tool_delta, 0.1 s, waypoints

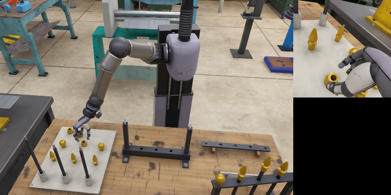R -311 862 780, 12 91 -39, -96 0 -29, 22, tips 13 15 104, 13 63 106, 5 37 63, -9 34 56. Base. Camera 906, 0 61 79, 100 0 0

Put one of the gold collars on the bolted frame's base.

R493500519499501499501t500500500i500500500m501500500r500500500 B500500500
